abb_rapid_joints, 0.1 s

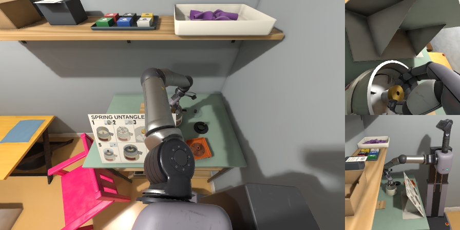R joints 122 65 -79 73 -109 92 14, 85 -575 116, -1 0 -100, 82 57 0, 22, tips 11 22 104, 20 56 105, 5 57 104, -8 34 52. Torso joints 826. Base. Head -86 52. Camera 54 -80 693, 5 -62 -79, -100 -7 0
MoveAbsJ [122.2,65.1,-78.7,73.2,-108.7,92.2,14.4], vmax, fine, tool0;
g_MoveTo 22.0;
Set_thumb [11.2,22.0,103.9];
Set_index [20.0,56.3,104.6];
Set_middle [5.0,56.9,104.3];
Set_ring [-8.2,33.6,51.8];
Set_torso [826.4];
Set_base [0.0,0.0,0.0];
Set_head [-85.8,51.6];

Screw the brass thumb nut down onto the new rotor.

MoveAbsJ [127.2,60.4,-83.8,90.8,-88.9,82.8,31.2], vmax, fine, tool0;
g_MoveTo 6.9;
Set_thumb [14.2,34.0,100.9];
Set_index [19.1,52.3,103.6];
Set_middle [5.0,52.9,103.3];
Set_ring [-8.2,33.6,50.2];
Set_torso [827.2];
